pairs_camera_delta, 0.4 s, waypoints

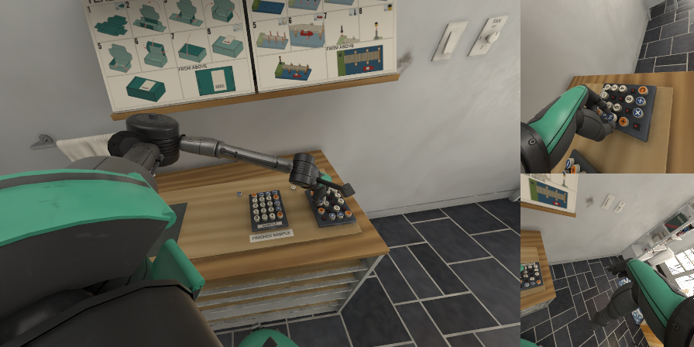R 335 -135 107, 10 75 65, 67 -53 51, 96, tips 15 -12 123, 21 106 124, 4 106 125, -13 107 122, -28 104 102. L 195 88 584, 11 76 64, -64 55 -54, 6, tips 14 -32 124, 15 -61 125, 6 -44 66, -10 -41 59, -22 -40 53. Base. Head 43 34. Camera 1282, -10 -75 -65

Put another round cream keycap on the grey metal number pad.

R: position x=+0 y=+0 z=+0 | L: position x=+2 y=+4 z=+15 rotation rx=-0.1 ry=-0.9 rz=-0.8 grip=-6 thumb thumb_x=+0 thumb_y=-4 thumb_z=-1 index index_x=+0 index_y=+4 index_z=-1 middle middle_x=+0 middle_y=+0 middle_z=+1 ring ring_x=+0 ring_y=+0 ring_z=+0 little little_x=+0 little_y=+0 little_z=+0 | base forward=+0 left=+0 turn_left=+0.0
